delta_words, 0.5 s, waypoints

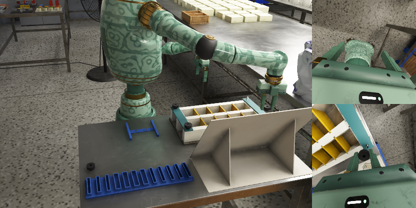R 483 616 1130, -1 100 0, 100 1 -5, 31. L 278 709 1691, 0 100 0, 25 0 -97, 110. Base. Camera 1545, 0 47 88, 100 -1 0

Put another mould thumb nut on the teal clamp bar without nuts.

R right 12 down 15 away 6 ccw 2 close 30 L left 1 up 1 near 1 tipaway 0 B500500500
